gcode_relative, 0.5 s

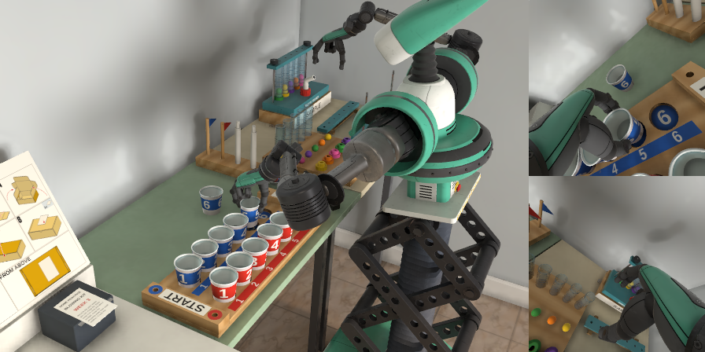R 491 -422 308, 6 0 -100, 100 0 6, 82, tips 15 -1 124, 24 95 125, 6 95 126, -10 41 66, -22 39 60. L 422 218 89, 3 3 -100, -100 0 -3, 47, tips 16 -16 125, 24 -78 125, 6 -77 126, -10 -43 56, -22 -42 51. Base. Camera -322 1481 998, 42 -76 -49, -87 -50 2

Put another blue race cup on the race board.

T1 G91 G1 X0.0 Y0.0 Z0.0 A0.0 B0.0 C0.0 S82.1
T2 G91 G1 X0.5 Y0.1 Z-10.1 A0.0 B0.0 C0.0 S32.0
